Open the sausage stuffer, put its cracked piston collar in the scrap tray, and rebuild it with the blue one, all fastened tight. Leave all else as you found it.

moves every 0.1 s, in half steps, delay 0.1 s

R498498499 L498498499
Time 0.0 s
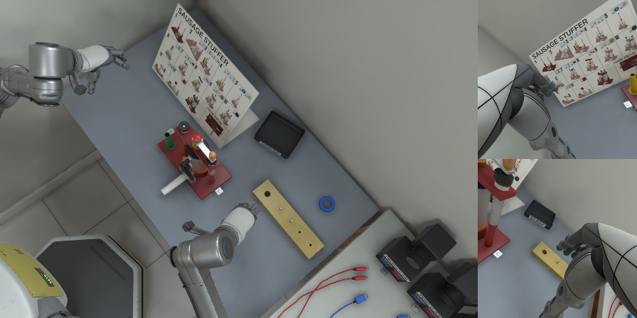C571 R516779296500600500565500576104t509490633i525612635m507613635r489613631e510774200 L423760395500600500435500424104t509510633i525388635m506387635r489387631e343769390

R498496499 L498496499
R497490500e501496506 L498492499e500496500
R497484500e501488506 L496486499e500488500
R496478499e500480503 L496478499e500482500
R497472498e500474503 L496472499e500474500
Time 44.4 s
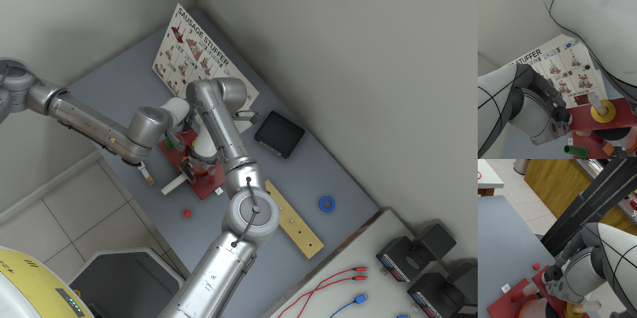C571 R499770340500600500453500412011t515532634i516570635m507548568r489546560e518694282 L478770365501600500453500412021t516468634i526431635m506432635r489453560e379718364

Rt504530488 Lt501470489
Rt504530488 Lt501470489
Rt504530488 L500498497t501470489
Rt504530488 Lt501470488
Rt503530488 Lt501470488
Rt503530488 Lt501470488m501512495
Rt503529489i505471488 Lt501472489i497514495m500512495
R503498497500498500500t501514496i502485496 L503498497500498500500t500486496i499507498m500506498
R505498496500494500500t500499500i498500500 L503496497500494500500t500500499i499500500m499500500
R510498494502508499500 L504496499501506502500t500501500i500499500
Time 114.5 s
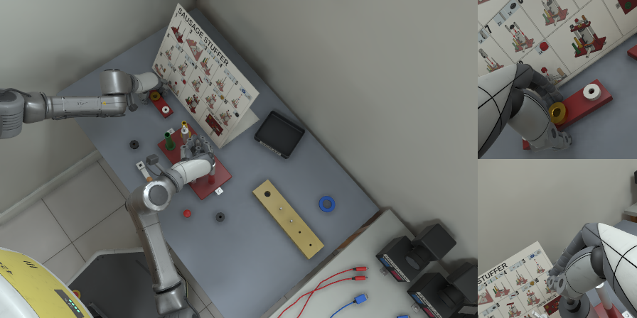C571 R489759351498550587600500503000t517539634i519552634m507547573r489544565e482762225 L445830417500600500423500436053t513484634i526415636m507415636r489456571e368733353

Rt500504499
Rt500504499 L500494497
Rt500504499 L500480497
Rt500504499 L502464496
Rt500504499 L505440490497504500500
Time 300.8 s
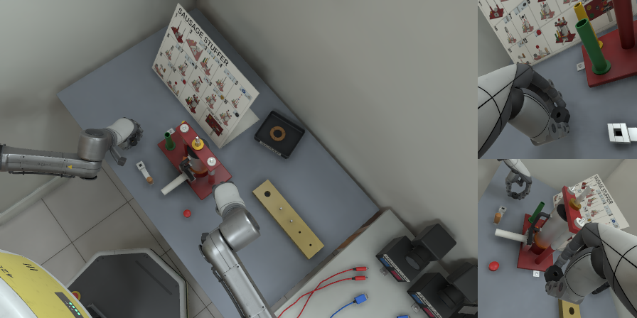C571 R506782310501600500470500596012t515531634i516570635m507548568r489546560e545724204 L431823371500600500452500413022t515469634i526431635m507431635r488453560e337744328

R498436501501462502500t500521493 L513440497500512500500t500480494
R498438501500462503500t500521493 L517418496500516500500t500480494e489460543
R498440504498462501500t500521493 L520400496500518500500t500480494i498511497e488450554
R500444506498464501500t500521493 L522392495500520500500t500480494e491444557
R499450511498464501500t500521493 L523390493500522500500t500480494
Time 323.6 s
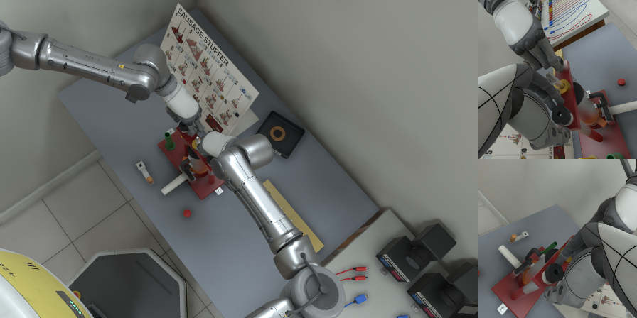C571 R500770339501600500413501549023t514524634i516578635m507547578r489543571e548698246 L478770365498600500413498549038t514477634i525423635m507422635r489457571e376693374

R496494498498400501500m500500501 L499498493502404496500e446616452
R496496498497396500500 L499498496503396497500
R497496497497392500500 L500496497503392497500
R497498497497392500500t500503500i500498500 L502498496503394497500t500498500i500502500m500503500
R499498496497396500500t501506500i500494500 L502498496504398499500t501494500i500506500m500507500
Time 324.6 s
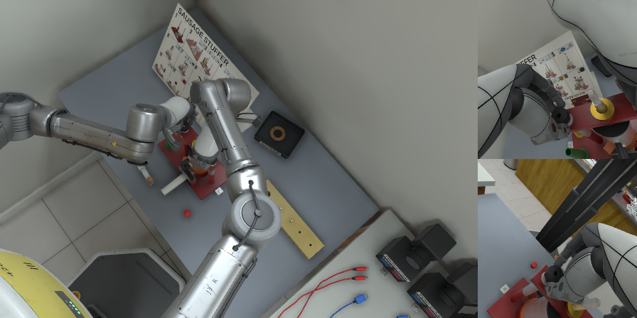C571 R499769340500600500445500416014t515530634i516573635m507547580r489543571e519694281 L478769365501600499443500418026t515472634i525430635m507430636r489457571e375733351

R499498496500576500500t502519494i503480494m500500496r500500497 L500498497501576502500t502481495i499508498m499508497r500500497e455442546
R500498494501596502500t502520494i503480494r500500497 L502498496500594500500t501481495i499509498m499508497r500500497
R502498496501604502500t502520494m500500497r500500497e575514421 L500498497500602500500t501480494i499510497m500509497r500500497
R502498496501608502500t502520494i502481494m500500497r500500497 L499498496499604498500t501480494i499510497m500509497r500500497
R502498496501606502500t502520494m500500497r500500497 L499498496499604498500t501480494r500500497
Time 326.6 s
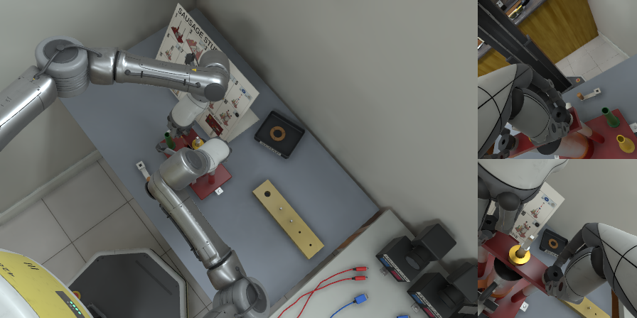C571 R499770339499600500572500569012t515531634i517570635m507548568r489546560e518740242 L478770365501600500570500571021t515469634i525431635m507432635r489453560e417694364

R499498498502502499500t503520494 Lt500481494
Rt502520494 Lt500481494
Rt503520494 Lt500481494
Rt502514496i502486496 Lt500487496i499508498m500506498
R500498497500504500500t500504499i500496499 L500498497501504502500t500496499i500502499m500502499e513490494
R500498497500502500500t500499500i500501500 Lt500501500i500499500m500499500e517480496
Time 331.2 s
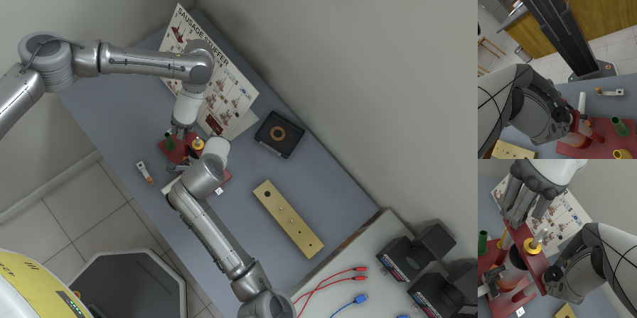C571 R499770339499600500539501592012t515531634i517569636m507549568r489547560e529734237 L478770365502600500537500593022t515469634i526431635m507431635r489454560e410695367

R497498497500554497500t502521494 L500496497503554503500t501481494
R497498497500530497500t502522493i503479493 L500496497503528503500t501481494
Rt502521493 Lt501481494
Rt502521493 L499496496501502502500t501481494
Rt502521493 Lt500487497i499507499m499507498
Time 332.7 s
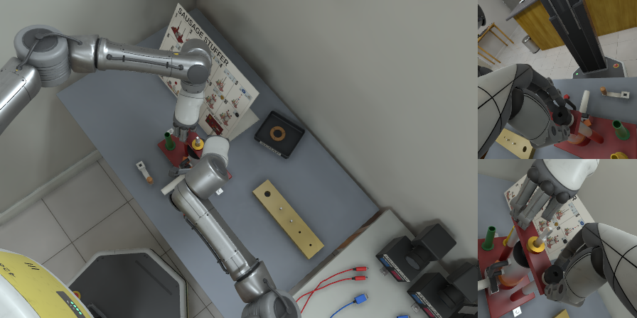C571 R499770339501600499509501600022t514525634i516576636m507548569r489545562e533730236 L478770364499600501507499600034t514475634i526425635m507425635r489454562e407692369

R500496497501392504500t500501500i500500499m500499508r500499506 L497498500499392498500t500501500r500501506
R503496497500396503500t500501500i500499500m499500506r500500504 L496498498500396497500t500499500r500500504
R504496499500400503500i500499500r500500503e521404561 L496498498500400497500r500500503
R503496500500404503500r500500502 L496500498500404497500m499499500
R499494498500408503500m500501501 L499500496500408497500e434516496
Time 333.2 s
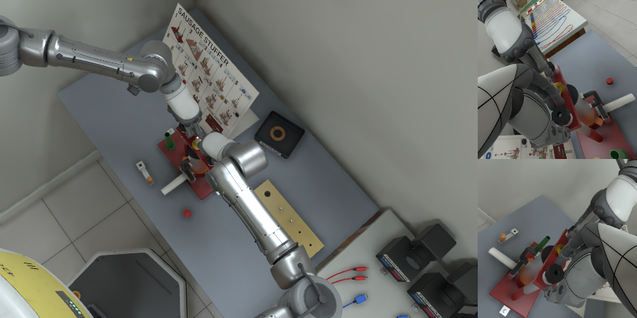C571 R499770339501600500424501565022t514524634i516578636m506546579r489543570e548703242 L478770365498600501423498564037t514476634i525423635m507423635r489456571e381692374

R497494497498406501500 L501498492500410497500e433582473
R497494497498400501500 L501496492502404496500e440632448
R496494498498394501500 L497498497502396496500
R496496498498392501500 L497498500503392497500
R497498497497392500500t500503500i500496500 L500498497503394497500t501497500i500502500m500503500
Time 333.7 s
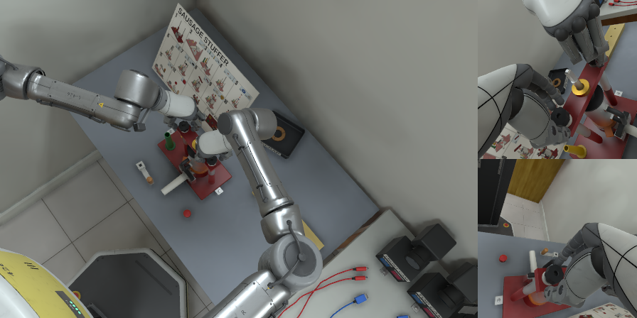C571 R499770339500600501402500480023t514524634i516578636m507547580r489544571e538698262 L478770365499600499402499482037t514476634i525423635m506422635r489456571e365711366

R500498497496396498500t501507500i500494500 L502498496504398499500t501495500i500505500m500506500
R499498496497408497500i500494500e420482573 L500498497503408500500t501495500i500509500m500509500
R499496496499428498500i500494500 L500498497503428500500t501496500i500504500m500505500
R500496494499462498500t500504500i500494500 L499498496503462500500t500501500i500504500m500505500
R500498494499506498500t500503499i500494498 L500498497504504502500t500497499i500501500m500501499
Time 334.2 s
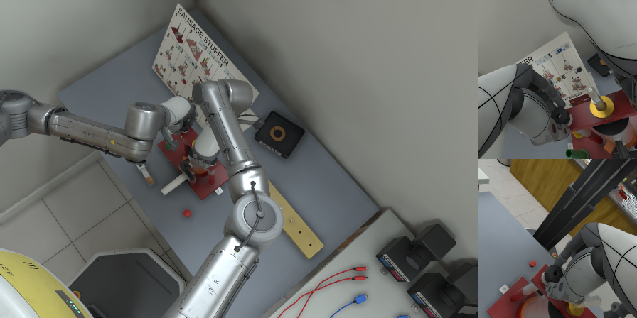C571 R499770340499600500446500416014t515530634i516573636m507547580r489544571e520694280 L478770365501600499443500418026t515472634i525430635m506430635r489456571e374732352

R502498496499546498500t501511497i502487496m500500498r500500498 L500498497501544502500t501489497i499504499m500505498r500500498
R502498496500574500500t501519494i503480493m500500496r500500497 L500498497501574502500t502480495i499508498m500508497r500500497
R500498497500592500500t502521493i504479493r500500497e563512441 L500498497500592500500t502479494i499509497m500509496r500500497e453424553
R502498496500604500500t502521494m500500497r500500497 L500498497500602500500t502480494i499510497r500500497
R502498496501608502500t502521493m500500497r500500497 L500496497499606498500t501480494m500509497r500500497
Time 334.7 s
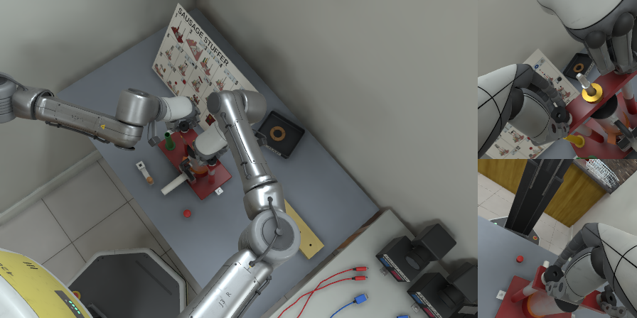C571 R499770340501600500409501458011t515531634i517570635m507547576r489544568e528696273 L478770365499600501408499460022t515469634i526431635m507432634r489456568e367724359

R503498495501608502500t502521494i502479493m500500497r500500497e571512408 L500496497499604498500t501480494r500500497
R503498495501604502500t502521493m500500497r500501497 L500498497497600500500t501480494r500500497
R503498495503602500500t502520494m500500497r500501497 L499498498497598500500t501479494r500499497e558420535
R500498494503602500500t502520494m500500497r500501497e536518422 L500498500498598501500t501480494r500499497
R500498494504602502500t502520494m500500497r500501497e515558422 L500498497498600501500t501480494r500499497
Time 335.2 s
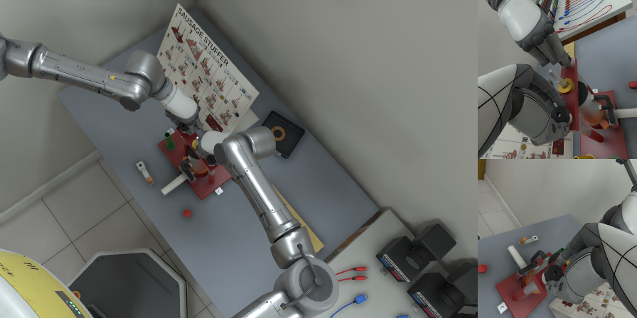C571 R499770339502600499413502549011t516532634i516571635m507547572r489545563e545698251 L478770365500600501413499549022t515469634i526431635m507431635r489455563e371698372

R499498496504602502500t502520494m500500497 L500496497497602500500t501481494r500499498
R499498496503606500500t502520494m500501498r500501499e469606445 L500496497497604500500t501481494r500499498
R497498497503608500500t502520494r500501499 L500498497498606501500t501481494r500499499
R497498497503610500500t502520494m500501499 L499496496500608503500t501481494
R497498497502608499500t502520494 L500496494501608502500t501481494i498511497
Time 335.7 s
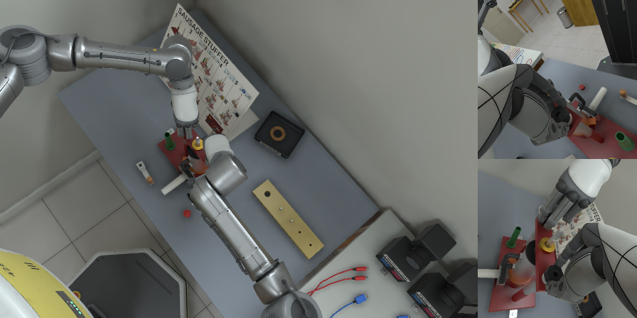C571 R499770339499600499499501600012t515532634i516570635m507548568r489546560e538725234 L478770365501600500498500600022t515469634i526431635m507431635r489454560e400696370

R499498498502606499500t502520494 L499496496501604502500t501481494e606490468
R499498498502598496500t502520493 L499496496501596502500t501481494
R497498497500580497500t502521493 L500496497503578503500t501480494
R497498497500558497500t502521493 L500496497503558503500t501481494
R499498498500532497500t502521493 L499496496501532502500t501481494
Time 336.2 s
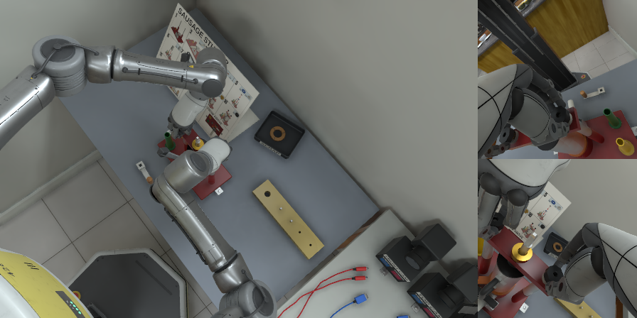C571 R499770339499600500567501574012t515531634i516570635m507549567r489546560e521738241 L478770365501600500565500576022t515469634i526431635m507431635r489454560e416695364

Rt502521493 L499496496t501481494
R499496498t502521493 L500496497501502502500t501481494
Rt502521493 Lt501480494
Rt502521493 Lt501481494
Rt502521493 Lt501481494
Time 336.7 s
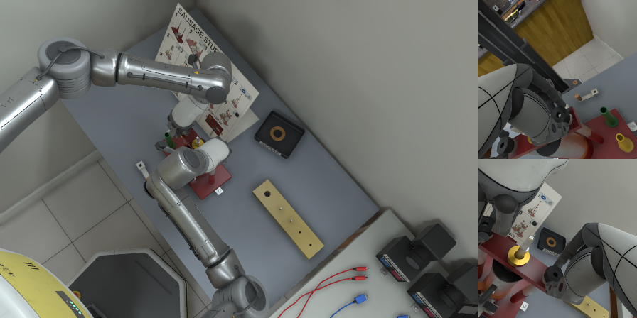C571 R499770339500600500573500568012t515531634i516570635m507549567r489546560e517740243 L478770365500600500572500570022t515469634i526431635m507431635r489454560e419694363

Rt502521493 Lt501481494
Rt502521493 Lt500481494
Rt501521493 Lt500481494
Rt501521493 Lt500481494
Rt501521493 Lt500481494
Rt501521493 Lt500481494
Rt501521493 Lt500481494
R500496500500504500500t501511497i502490497 L499496496500502500500t500490497i499505498m500505498e510494497
R499496498500506500500t500501500i500499500 L499496496500506500500t500501500i500501500m500501500e513488497
R499496498500496500500t500499500i500501500e510492502 L500496497500496500500i500499500m500499500e513482500
R500496497500474500500i500501500e531484490 L500496497500474500500i500499500m500499500e501486504
R500498497500446500500i500501500 L499498498500448500500t500500499i500499500m500499500
R500498497500422500500t500500499 L497498497500424500500t500501500i500499500m500499500
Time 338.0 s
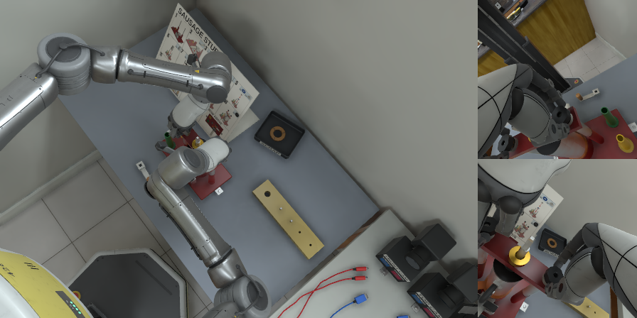C571 R499770340500600500569500572016t515528634i516571636m507549567r489546560e519739243 L478770365500600500567500574025t515471634i526429636m507430635r489454560e419691364

R500498497500404500500t499496500i500505500m500500501r500500501e586440459 L497500497500406500500t499505500i500495500m500495500
R500498497501396502500t499494500i500506500m500499506r500498505 L496498498502396499500t499506501i500494500m500493500r500502505
R502498496500392503500t499495500r500499506 L497498500500392497500r500501506
R500498497500390503500t500498500i500502500m500500506r500499506 L494498500500392497500t500502500r500501507
R500498497500392503500t500501500m500500506r500499506 L494498500499394498500r500501506
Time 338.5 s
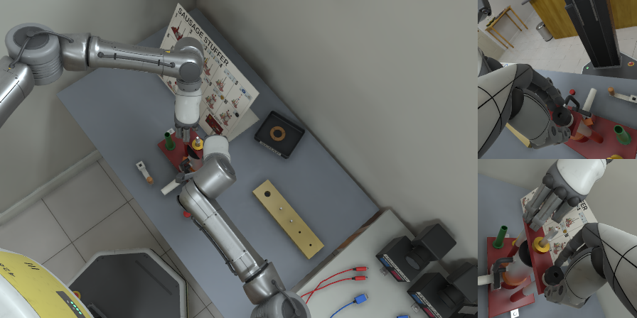C571 R499770339501600499491501600023t514523634i516577636m507548572r489545564e539723235 L479770365499600501490499599037t514477634i526423636m507423636r489455564e399693371

R502496496500396503500m500500506 L496498498499398496500t500499500r500501505
R503496497500402503500m500499504r500499503 L497500500500402497500r500501503e418488509
R504494499500406503500m500500502r500500502e486452570 L497500497500406497500
R499494498500408503500m500500501r500500501 L499498493500408497500e433534489
R496494498498404504500 L499498490500406497500e432610460
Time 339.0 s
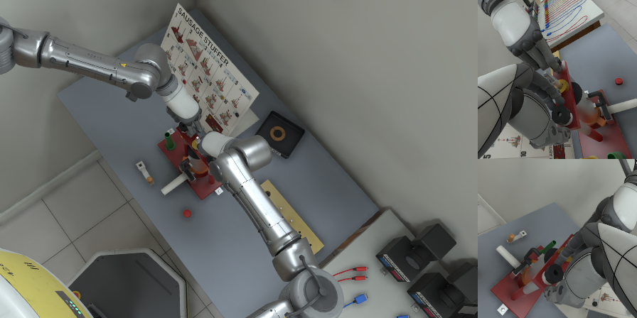C571 R500770339502600500415501552022t514524634i516578636m507547579r489544571e547699247 L478770365498600501415498552038t514476634i526423636m507423636r489456571e376691374

R497496497498398501500 L498498494502400496500e446640443
R497496497497392500500 L497498500502396496500
R497498497497390500500i500498500 L499498498503394497500t500498500i500502500m500502500
R497498497497394500500t501504500i500494500 L500498497504394499500t501495500i500505500m500505500
R499498496499400498500t501507501e414484581 L502498496503398500500t501495500i500506500m500505500
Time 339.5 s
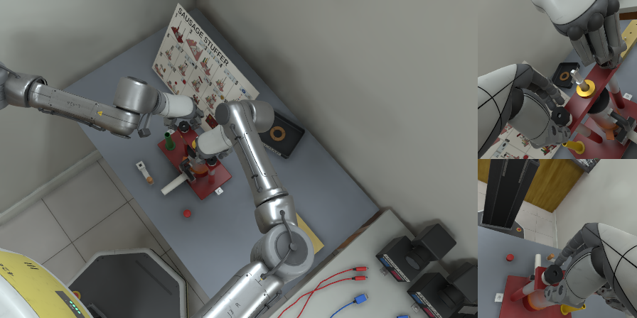C571 R499770340499600501411500454022t514524634i516577636m507547580r489544571e528697273 L478770365500600499410499456036t514475634i526424636m507423636r489457571e367724358

R500498494497416497500t501509501i500494500 L502498496503418500500t501495500i500506500m500506500
R500496494497438497500t501504500i500499499 L500498494503440500500t501496500i500506500m500506500
R500498494499480498500i500497499 L499498496504480502500t500497499i499501499m500501499
R500498494499522498500t500507497i501490497m500500499r500500499 L500498497504520502500t501490497i499504498m500503498r500500498
R500500494499558498500t501516495i502482495m500500496r500500497e530504477 L500500497501558502500t501482494i499507497m499507496r500500497
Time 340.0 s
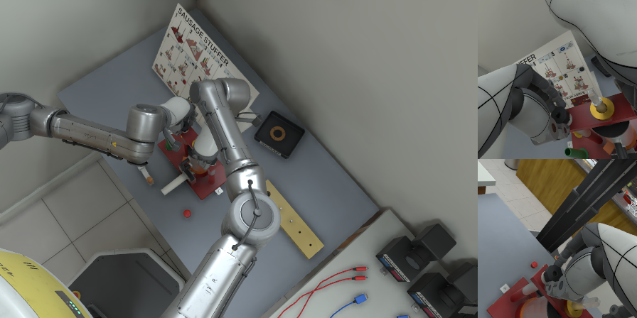C571 R499770340499600500446500416014t515530635i516573635m507547580r489544571e519695281 L478770365501600499443500418025t515471635i526430636m507430636r489457571e375733351

R500498497500582500500t502521493i503478493 L500498497500582500500t502480494i499509498m499508497r500500497
R502498496500598500500t502521494m500500497r500500497 L500498497500596500500t501480494i499509498m500508497r500500497
R502498496501606502500t502521494m500500497r500500497e576516417 L500498497500604500500t501481494r500500497
R502498496501608502500t502521494m500500497r500500497 L500498497499606498500t501481494r500500497
R502498496501606502500t502521493m500500497r500500497 L500498497497604500500t501480494r500499497
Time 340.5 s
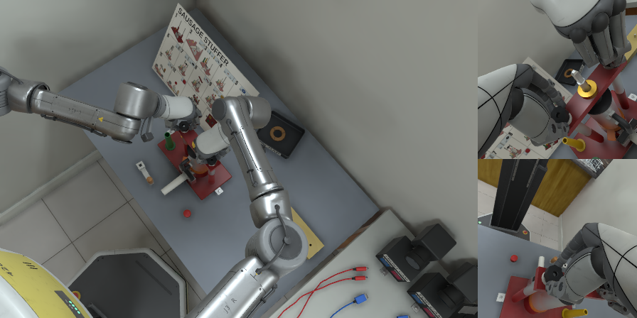C571 R499770340501600499403501475011t515532634i516571635m507547575r489544567e534697267 L478770365499600501403499477022t515469634i526431635m507431634r489456566e365717363

R502498496503604500500t502521493m500500497r500501497e558504414 L500498500497600500500t501480494r500499497
R502500496503600500500t502521493m500500497r500501497 L500498500498596501500t501480494r500499497
R502500496504600502500t501520493m500500497r500501497e529534423 L502498499498596501500t501481494r500499497
R499500496504602502500t501520494m500500497e498594418 L500498497497600500500t501481494i498510497
R497498497504604502500t501520494m500501498r500501498e472622427 L502496496497604500500t501481494r500499499
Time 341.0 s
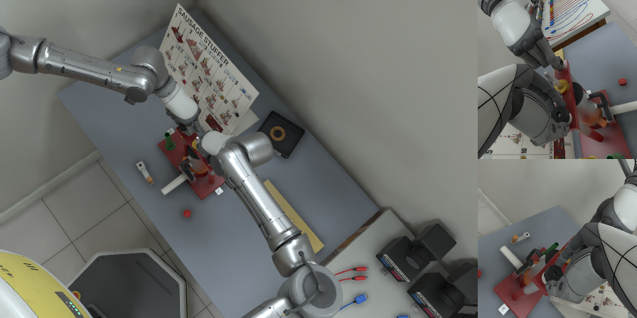C571 R499770339501600499422502563011t516532634i516571635m507548570r489545562e547700245 L478770365499600501422499562022t515469633i526431635m507431634r489455562e377695373

R499498498503606500500t501520494 L502496496498606501500t501481494r500499499
R499498498503610500500t501521493r500502499 L502498496500608503500t500481494
R499498498502610499500t501521493i503480494m500500499 L500498494501608502500t500481494
R499498498503608497500t501521493 L499496496501606502500t500481494
R499498498502604496500t501521493 L499498496500602503500t500481494
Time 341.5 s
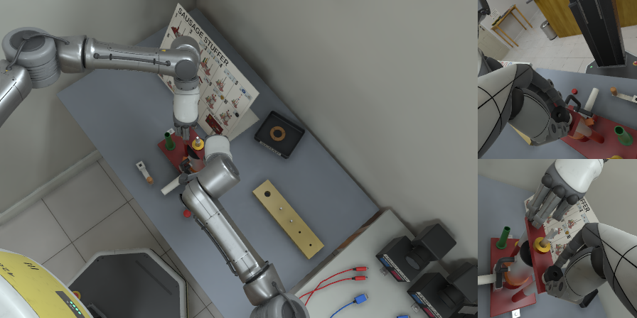C571 R499770339499600499507501600012t515531634i516570635m507548568r489547560e535729234 L478770365501600500506500600022t515469634i525431635m507431634r489454560e402696369

R499498498500592497500t501521493i503481494 L500496494501590504500t500481494e582492467
R499498498500572497500t502522493 L500496494503570503500t500481494
R499498498500546497500t502522493 L499496496501546502500t500481494
R499498498500522497500t502522493i503482494 L499496496501522502500t500481494
Rt502522493 Lt500481494
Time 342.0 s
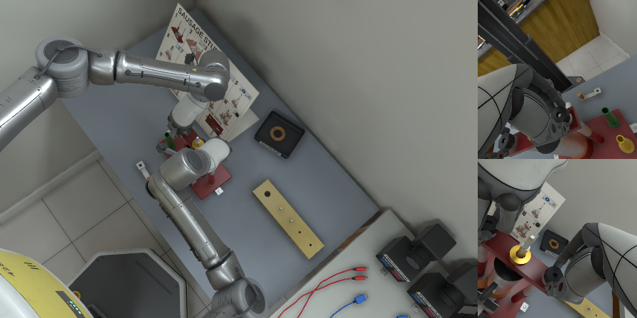C571 R499770339499600500571500570012t515530634i516569635m507548567r489547560e516741242 L478770365501600499569500572022t515469634i525431635m507431634r489454560e418694363

Rt502523493 Lt500481494
R500498497500500500500t502522493 Lt500481494
R500498497500502500500t501513497i502490497 L499496496501502502500t500489498i499505499m500504499
R499498498500506500500t500501500i500499500 L499496496500506500500t500499500i500501500m500501500e515490496
R499498498500498500500t500499500i500501500 L499496496500498500500t500501500i500499500m500499500e513480500
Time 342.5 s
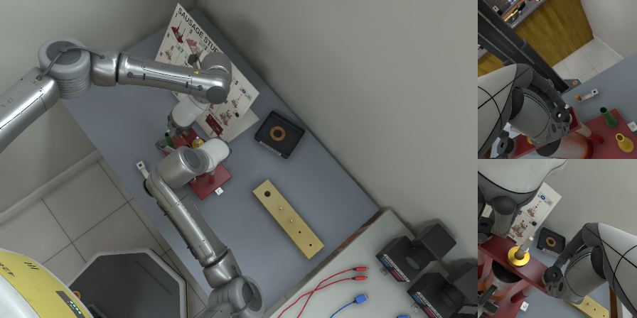C571 R499770339500600500574500567013t515530634i517570635m507548567r489547560e515742243 L478770365500600500572500569023t515469634i525430635m507431635r489454560e419694363

R499498498500476500500 L499498496500476500500e501482504
R500498497500448500500t500499500i500501500 L500498497502450499500i500499500m500499500
R500498497500424500500e574462461 L499498498502426499500t500500499i500499500m500498500
R500498497500406500500t499496500i500504500 L497498497500408500500t499504500i500495500m500495500
R500498497501396502500t499495499i500506500m500499506r500498505 L496498498500398500500t499505500i500493500m500494500r500502505
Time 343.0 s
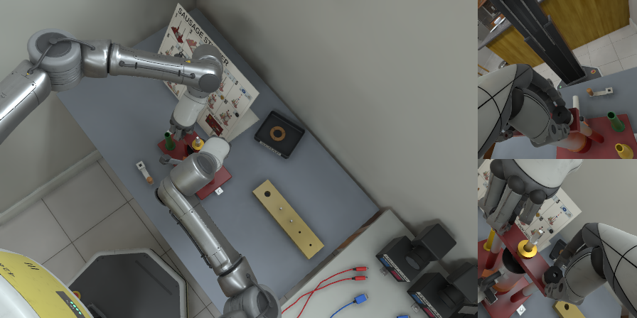C571 R499770339501600499540500591017t515527635i516572635m507548567r489547560e523738238 L478770365500600501539499592027t515472634i526428635m507429635r489454560e414691366

R497498497501392502500i500506500r500497507 L496498498499394498500t499505500r500503507
R499496496500390503500t500499500i500503500m499500506r500497507 L496498501499392498500t500502500i500498500r500502508
R500496497500392503500m499500507r500499506 L496498501499392498500r500501506
R502496499501394504500r500499504 L497500500500394497500m500499500r500500504
R503496500500398503500m500499504r500500503 L496498498500398497500
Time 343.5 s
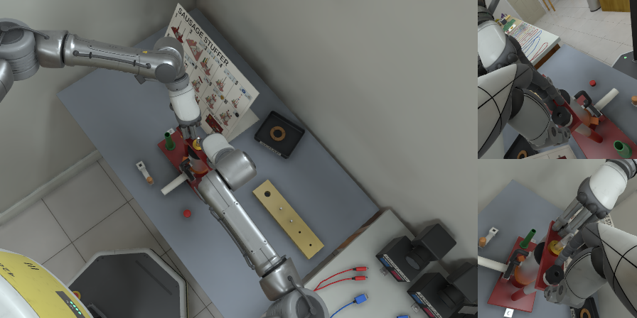C571 R499771339502600499446501584023t514524634i516578635m507547576r489544569e544715236 L478770365498600501446499584038t514476634i526422635m507423635r489457569e389693373

R502492499500404503500i500499500m500500502 L497498497500404497500
R499492498500406503500m500500502r500500501 L498498494500408497500r500500501e433534489
R497494497500402503500 L499498490500406497500e434602462
R496496498498396501500 L499498493502400496500e449636443
R496496498497394500500 L499498498503396497500
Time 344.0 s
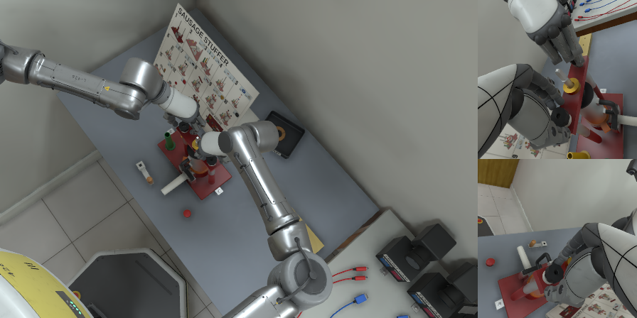C571 R500770339501600501401500511022t514524634i516578635m507547580r489543571e542700254 L478770364498600499401498512038t514476634i526423635m507422635r489457571e369701371

R496496498497392500500t500502500 L500498500503394497500i500501500
R497496497497394500500t501505500i500496500 L502498499504394499500t501497500i500504500m500504500
R499496496497398500500t501506500i500492500 L502498496504398499500t501493500i500505500m500507500
R499496496499416498500t501505500i500495500 L502498496504416499500t501491500i500505500m500509500
R499498496497438497500t501505500i500495500e445478547 L499498496503440500500t500497500i500505500m500504500
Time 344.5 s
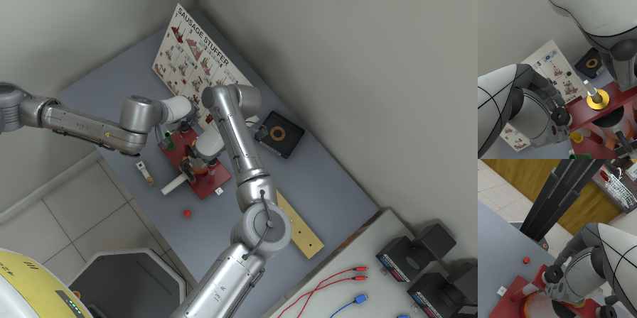C571 R499770340499600501432500426015t515529634i516574636m507547580r489543571e524697276 L478770365501600499431499428029t515472634i526427635m507427635r489457571e370729355

R500498494497480497500t500500499i500498500e475472526 L500496497504480502500t500502500i500505500m500504500
R500496497499522498500t501507498i501491498m500500499r500500499 L500498497503520503500t500496499i500502499m500502499
R500498497500558500500t501515495i502484495m500500497r500500497 L500498497501558502500t501487497i499504499m499506498r500500497
R500498494502582499500t502521494i503478493m500500496 L499498496500582500500t502479494i499508497m499509496
R500498494502598499500t501519494r500500497 L499498496500596500500t502480494r500500497e454418557
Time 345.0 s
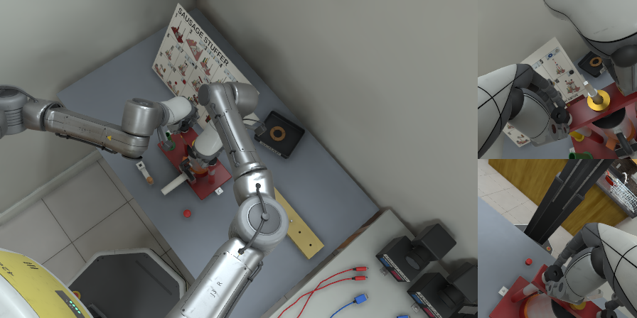C571 R499770340500600500425500434011t516532633i517571635m507547578r489543569e522693279 L478770365499600500423500436023t515470634i525430635m507431635r489457570e372730354

R502498496501606502500t501520494m500500497r500500497 L500498497499604498500t501480494i499510497m500510496r500500497
R503496497503608503500t502520494m500500497r500500497 L500496497499604498500t501481494r500500497
R502498496503606503500t502520494m500500497r500500497e567508412 L500498497497602500500t501481495m500509497r500500497
R502498496501604502500t501520494m500500497r500501497 L499498498497600500500t501481494r500499497e548402544
R503498497501602502500t501520494m500500497r500501497 L500498500497598500500t501480494r500499497
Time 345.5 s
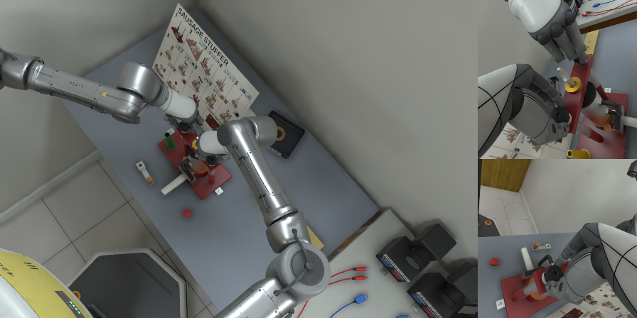C571 R499770340501600499402501522011t516532634i517571635m507547573r489544565e541697258 L478770365499600501403499523022t515469634i526431635m506432634r489457565e367705369

R500498497503598500500t501519494m500500497r500501497e529534423 L500498500498596501500t501480494r500499497
R499498496503598500500t501519494i503479493m500500497e506584421 L500496497498596501500t501481494r500499497
R500498497504600502500t501519494m500501497r500501498 L500496497498600501500t501481494i498510497
R499498498504604502500t501519494e463612447 L500498497498604501500t501481494r500499499
R497498497504608499500t501519494m500501499r500502499 L500498497498606501500t500481494r500498499
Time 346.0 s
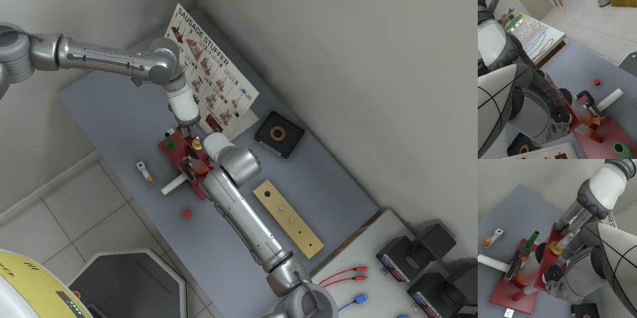C571 R499770339500600498457501590011t516532634i516571635m507547569r489545561e547708239 L478770365500600500457500590022t515469634i526431635m507431635r489455561e385696372

R499498498503610497500t501520494m500501499 L500496497500608503500t500481494
R499498498502608499500t501520494 L500496497501606502500t500481494
R499498498502604499500t501520494 L500496497501602502500t500481494e603488467
R499498498500594497500t501520493 L502496496503592503500t500481494
R499496498500574497500t501521493 L502496496503572503500t500481494
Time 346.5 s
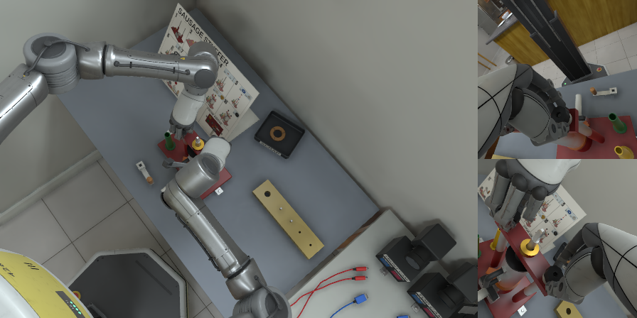C571 R499770339498600500549501587012t515531634i516570635m507549567r489547560e528734237 L478770365501600499548500588022t515469633i526430635m507431635r489453560e411695366

R499496498500552497500t501520493e454516536 L499496496501548502500t500481494
R499496498500526497500t501521494i503481494 L499496496501524502500t500482494
Rt501521494 Lt500481494
Rt501521494 Lt500481494
Rt501521493 Lt499481494
